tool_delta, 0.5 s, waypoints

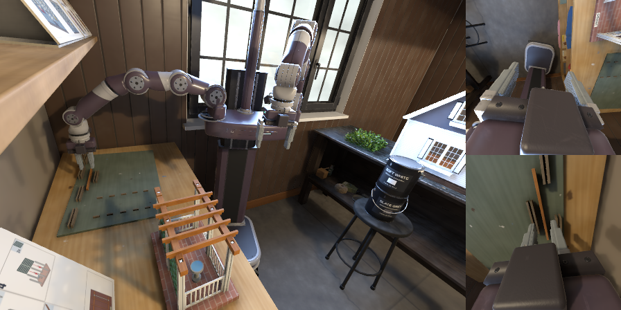R -582 527 785, 0 100 0, -91 0 -42, 29. L 170 280 655, 0 100 0, -99 0 -14, 94. Base. Camera 1448, 5 46 89, 99 -11 0

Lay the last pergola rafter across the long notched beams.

R500500523499500500489 L500499500500500500500 B500500500
